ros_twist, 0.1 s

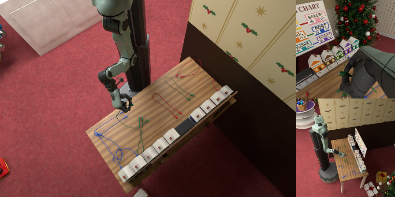R 411 114 313, -11 65 -75, 99 -2 -16, 1, tips 21 41 129, 24 67 131, 8 54 75, -13 52 67. Base. Camera 805 356 1485, -37 -11 -92, -19 98 -4

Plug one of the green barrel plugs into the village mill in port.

twist: {linear: {x: 0.018, y: 0.006, z: 0.220}, angular: {x: 1.21, y: 0.02, z: -0.38}}
gripper: {position: 0.000}
thumb: {thumb_x: 0.000, thumb_y: 0.000, thumb_z: 0.000}
index: {index_x: 0.000, index_y: 0.000, index_z: 0.000}
middle: {middle_x: 0.000, middle_y: 0.000, middle_z: 0.000}
ring: {ring_x: 0.000, ring_y: 0.000, ring_z: 0.000}
cmd_vel: {linear: {x: 0.000, y: 0.000}, angular: {z: 0.00}}
